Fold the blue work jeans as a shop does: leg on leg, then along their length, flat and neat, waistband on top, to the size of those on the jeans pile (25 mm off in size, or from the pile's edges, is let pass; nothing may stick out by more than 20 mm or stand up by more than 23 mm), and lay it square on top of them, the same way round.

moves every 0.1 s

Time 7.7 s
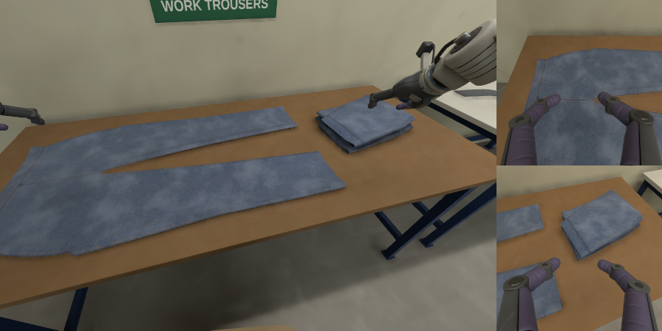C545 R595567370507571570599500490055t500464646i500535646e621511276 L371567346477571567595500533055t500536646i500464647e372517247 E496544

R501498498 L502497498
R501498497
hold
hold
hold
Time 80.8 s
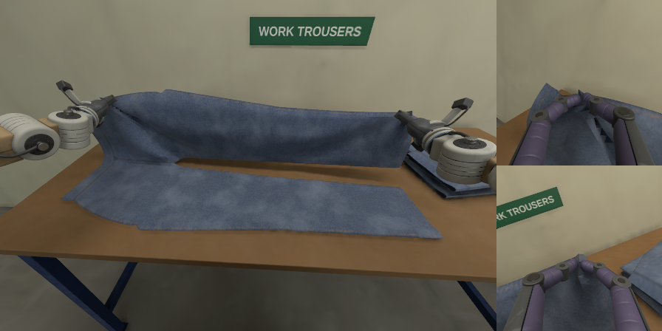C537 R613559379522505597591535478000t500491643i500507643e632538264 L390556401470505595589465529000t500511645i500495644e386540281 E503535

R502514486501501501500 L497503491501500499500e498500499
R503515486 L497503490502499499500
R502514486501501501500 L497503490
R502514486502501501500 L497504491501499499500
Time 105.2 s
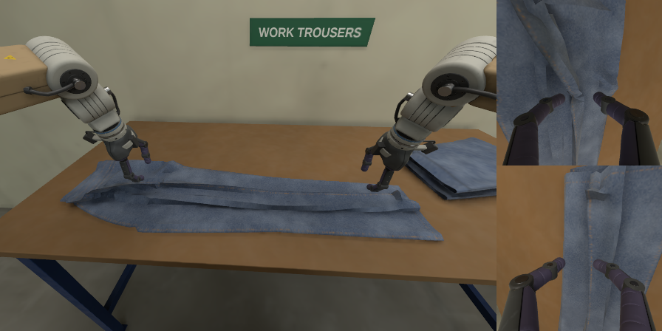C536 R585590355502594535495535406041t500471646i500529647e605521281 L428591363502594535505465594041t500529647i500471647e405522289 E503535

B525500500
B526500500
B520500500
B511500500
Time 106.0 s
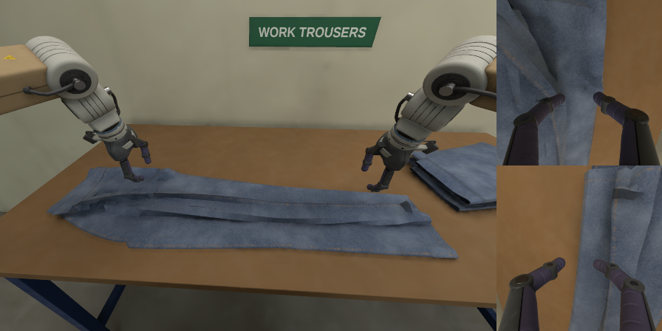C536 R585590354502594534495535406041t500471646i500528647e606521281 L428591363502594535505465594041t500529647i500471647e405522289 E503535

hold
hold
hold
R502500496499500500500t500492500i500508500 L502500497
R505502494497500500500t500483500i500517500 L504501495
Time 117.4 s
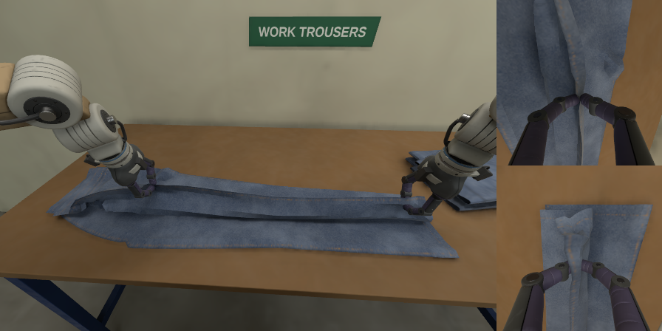C536 R601596334501597526495526403000t500490643i500506643e622519268 L439593347502590543504457590000t500509643i500493643e396521283 E503535

R501489499511500499500 L499483495506500500500
R500489499511500500500 L499484496506500500500
R501488500511500500500 L500483498506500499500e496493494
R501488501511500499500 L500483499506500499500
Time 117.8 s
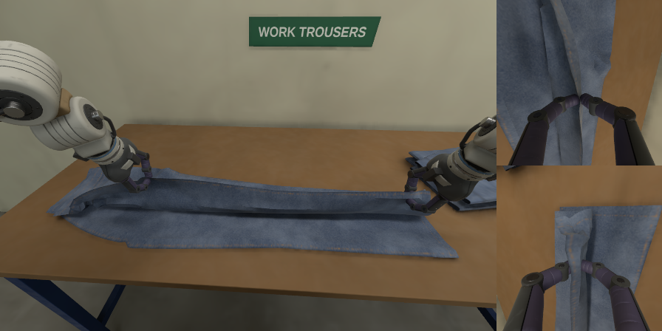C536 R601591335502591541495541409000t500490643i500506643e629520261 L439586346503586551504449586000t500509643i500493643e393519280 E503535

R501489502511500499500 L499485499507500500500
R501489503511500499500 L499486500507500500500
R501489504511500499500 L500486501506500500500
R502490504510500499500 L500487501506500499500
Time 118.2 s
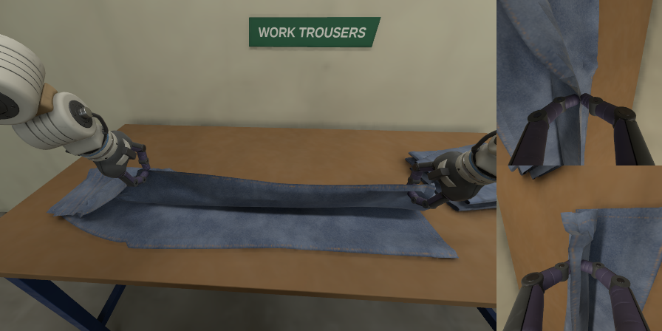C536 R601587337503583555496556417000t500490643i500506643e632522257 L439580347503580559504441580000t500509643i500493643e392517278 E503535

R502490504509500500500 L499489501505500499500
R501491504507500500500 L499490502505500500500
R501492504506500499500 L499491502504500500500
R501493503506500499500 L499492502503500500500
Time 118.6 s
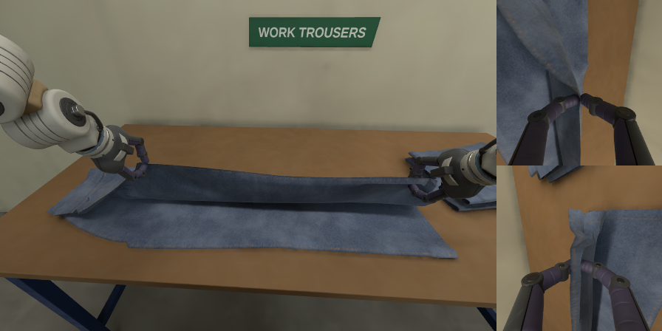C536 R602584340504576564496565424000t500490643i500506643e635523254 L439576348504576565503435576000t500509643i500493643e390517277 E503535

R501495501504500500500 L499495501502500500500
hold
hold
hold
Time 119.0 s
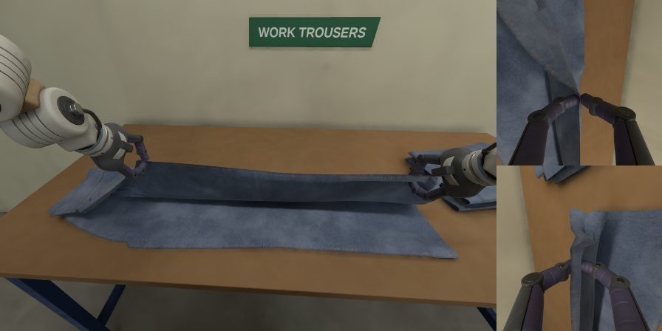C536 R602583341504574567496567426000t500490643i500506643e635524254 L439575349504575566504434575000t500509643i500493643e390517276 E503535

hold
hold
hold
hold
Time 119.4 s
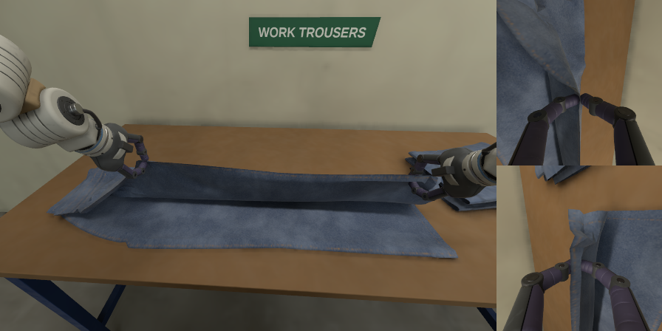C536 R602583340504574567496567426000t500490643i500506643e635524254 L439575349504575566504434575000t500509643i500493643e390517276 E503535

R500499498
Re499496502 L500499498e502497501
R500500499e499493502 Le501495502
Re499492503 L500499499e501494503
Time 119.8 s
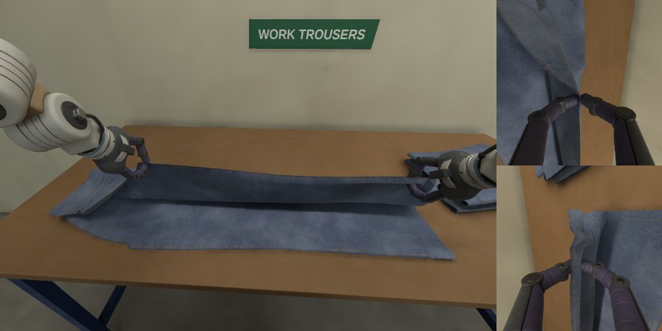C536 R602585341504574567496567426000t500490643i500506643e635525254 L439578349504575566504434575000t500509643i500493643e390518277 E503535

Re500492503 Le500494503
Re500491503 Le500493504
Re500490504 Le500491504
Re500489504 Le500491504
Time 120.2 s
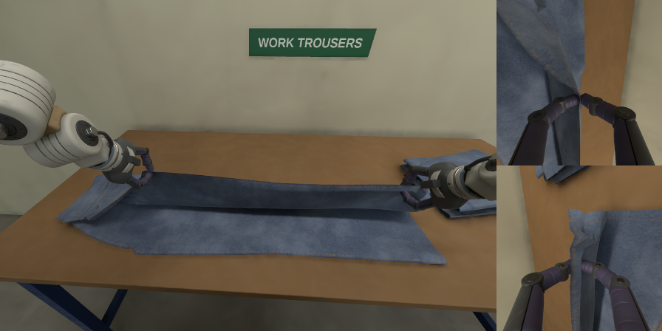C536 R602593342504574567496567426000t500490643i500506643e636529256 L439585350504575566504434575000t500509643i500493643e390522279 E503535

Re500489504 Le500491504
Re499489504 Le501491504
Re499489504 L499498499e501491503
R500499498e499491504 Le501493503
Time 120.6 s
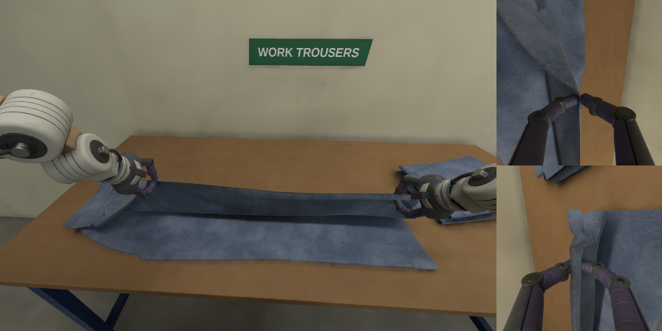C536 R602601343504574567496567426000t500490643i500506643e636532258 L439594351504575566504434575000t500509643i500493643e390526281 E503535

Re499492504 Le501494503
Re499492503 Le501494503
R500499499e499494503 L499498498e501495503
R500498499e499496503 Le501497502
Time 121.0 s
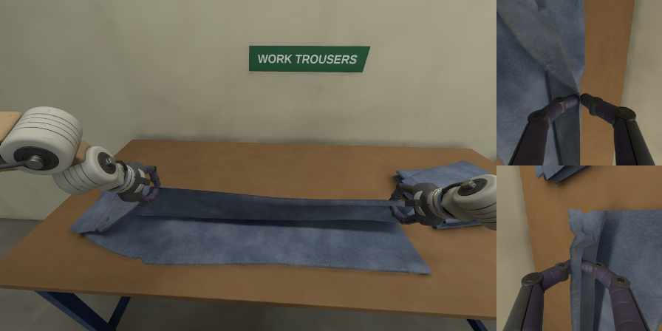C536 R602607344504574567496567426000t500490643i500506643e636534259 L439600352504575566504434575000t500509643i500493643e390529283 E503535

Re499498502
hold
hold
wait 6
R500499498
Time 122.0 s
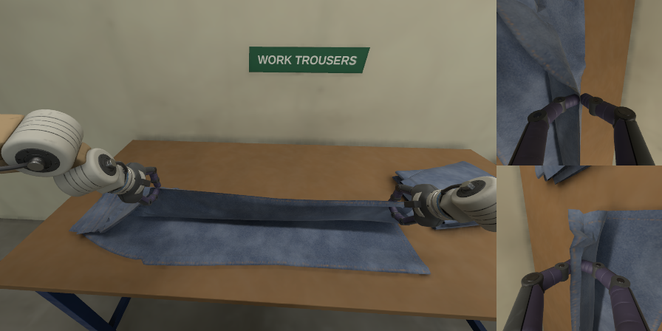C536 R602608344504574567496567426000t500490643i500506643e636534259 L439600352504575566504434575000t500509643i500493643e390529283 E503535

R500500497 L499499496
R500501496501500500500 L499500494
R500501495 L499501494501499500500
R500501495501500500500 L499501494
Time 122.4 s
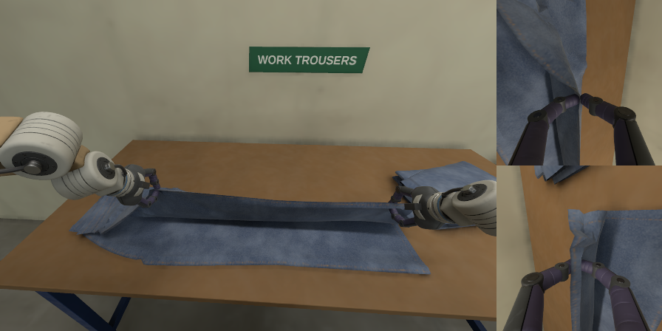C536 R602608343504573568496568427000t500490643i500506643e636535259 L439601351504575566503434575000t500509643i500493643e390529283 E503535

R500501495501500500500 L499502493
R500502495501500500500 L499502494
R500501495501500500500 L499501494
R500501495501500500500 L499501494501501500500
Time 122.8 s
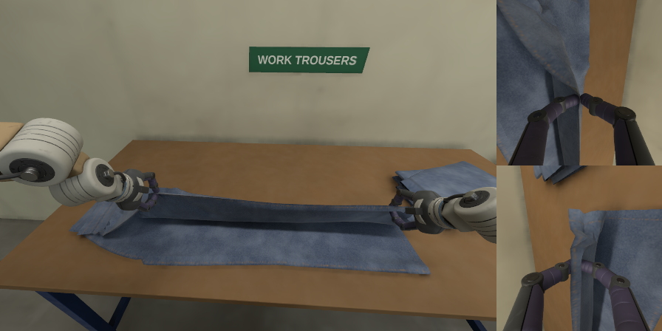C536 R602610341503572569496569428000t500490643i500506643e637536257 L439602348503574567503433574000t500509643i500493643e389530283 E503535

R500502495501500500500 L499501494
R500502495501500499500e502508498 L499501494
R500502495501500500500 L499502494
R500501496502500500500 L499502494
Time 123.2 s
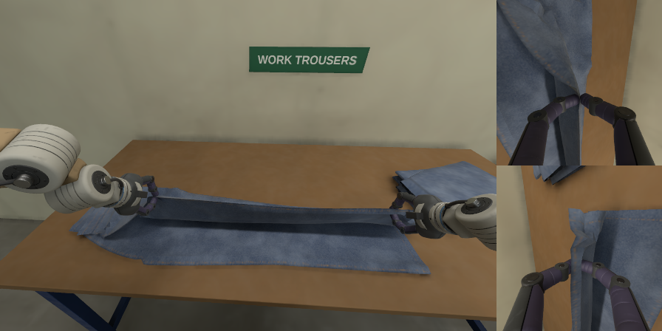C536 R602611340504571570496570429000t500490643i500506643e639539256 L438604346504574567504433574000t500509643i500493643e388531282 E503535

R500501496 L499501494
R500501495501500500500 L499501494
R500501496501500500500 L499502494501499500500
R500502496501500500500 L499502494
